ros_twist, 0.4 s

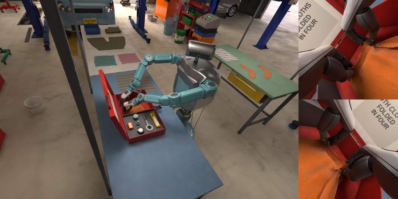R 677 -105 32, 16 0 -99, 93 34 15, 0, tips 19 41 122, 21 58 124, 5 54 124. L 678 0 32, 16 0 -99, -92 35 -15, 0, tips 17 -39 123, 22 -55 126, 4 -54 125. Base. Camera 890 869 1030, -32 -66 -68, -93 36 9

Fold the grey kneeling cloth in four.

right_twist: {linear: {x: -0.005, y: -0.001, z: 0.021}, angular: {x: 0.00, y: 0.00, z: 0.00}}
right_gripper: {position: 0.054}
right_thumb: {thumb_x: -0.001, thumb_y: -0.022, thumb_z: 0.000}
right_index: {index_x: 0.000, index_y: 0.021, index_z: -0.001}
right_middle: {middle_x: 0.000, middle_y: 0.028, middle_z: -0.004}
left_twist: {linear: {x: -0.005, y: -0.001, z: 0.023}, angular: {x: 0.00, y: 0.00, z: 0.00}}
left_gripper: {position: 0.054}
left_thumb: {thumb_x: -0.001, thumb_y: 0.027, thumb_z: 0.000}
left_index: {index_x: -0.003, index_y: -0.023, index_z: 0.000}
left_middle: {middle_x: 0.000, middle_y: -0.030, middle_z: -0.002}
cmd_vel: {linear: {x: 0.000, y: 0.000}, angular: {z: 0.000}}
